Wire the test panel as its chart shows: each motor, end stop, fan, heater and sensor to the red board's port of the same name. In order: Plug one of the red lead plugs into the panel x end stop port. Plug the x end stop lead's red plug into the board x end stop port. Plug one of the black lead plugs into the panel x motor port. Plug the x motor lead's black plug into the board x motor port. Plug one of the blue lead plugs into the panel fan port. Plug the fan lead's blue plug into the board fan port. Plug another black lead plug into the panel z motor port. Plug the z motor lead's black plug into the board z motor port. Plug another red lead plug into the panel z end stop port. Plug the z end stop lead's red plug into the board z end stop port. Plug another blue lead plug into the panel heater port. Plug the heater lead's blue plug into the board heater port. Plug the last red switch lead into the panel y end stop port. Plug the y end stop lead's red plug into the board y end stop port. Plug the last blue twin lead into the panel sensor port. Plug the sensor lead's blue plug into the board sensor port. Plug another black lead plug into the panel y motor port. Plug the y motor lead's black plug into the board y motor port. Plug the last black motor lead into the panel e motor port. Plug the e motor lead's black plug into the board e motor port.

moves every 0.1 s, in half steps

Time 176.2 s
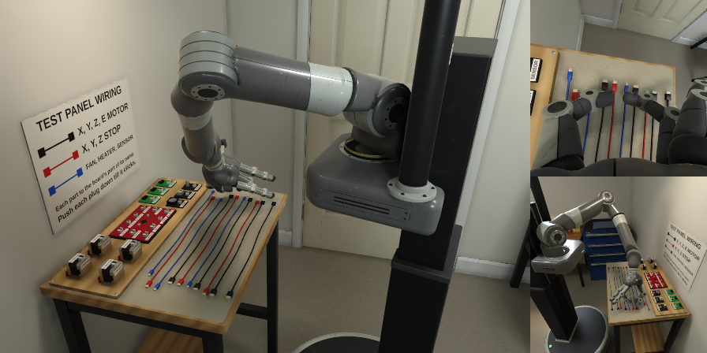C527 R472664549526580554596484477012t500481658i530622660m500516661r470625657e472542440

hold
Rt500501500
Rm500499500
Rt500501500
hold
Rm500499500
R500506504
R502524514
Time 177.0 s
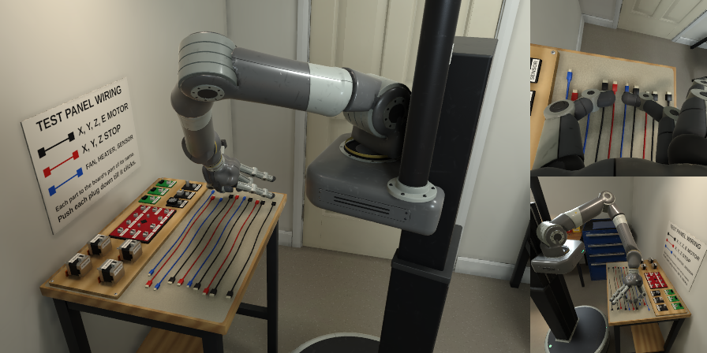C527 R472665549526580554596484477009t500483658i530622660m500515660r470625656e472543441

R502536521
R502536517
R502526510
R501518503
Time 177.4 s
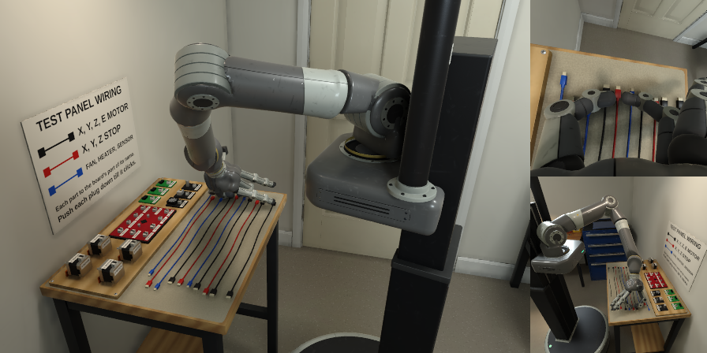C527 R473672553526580554596485477007t500484657i530622660m500515660r470625656e469548445

R500512500
R503510499
hold
Rt500497504
